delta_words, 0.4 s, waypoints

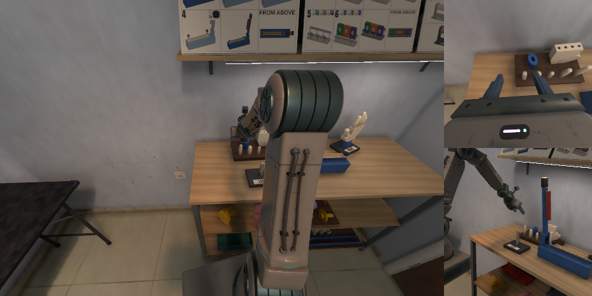R 88 500 669, -5 71 70, 100 -2 8, 64. Base. Camera 704, 0 66 75, 100 0 0

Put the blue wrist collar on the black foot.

R right 55 down 83 away 87 tipnear 11 ccw 15 tipright 1 B500500500
